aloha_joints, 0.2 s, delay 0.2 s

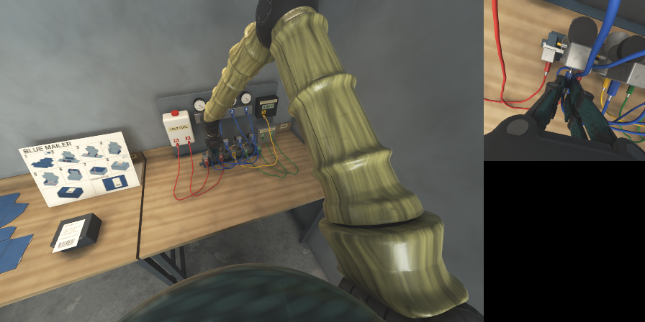R joints 126 2 18 92 -33 -31 34, 838 -84 148, 15 0 -99, 3 -100 0, 13. Torso joints 757. Base. Head -17 44. Camera 128 -24 760, 69 -21 -69, -29 -96 0
[2.197, 0.035, 0.307, 1.598, -0.580, -0.544, 0.596, 0.11, 0.757, 0.000, 0.000, 0.000, -0.295, 0.767]

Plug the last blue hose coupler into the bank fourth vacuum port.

[2.191, 0.036, 0.310, 1.576, -0.578, -0.553, 0.589, 0.00, 0.757, 0.000, 0.000, 0.000, -0.294, 0.767]
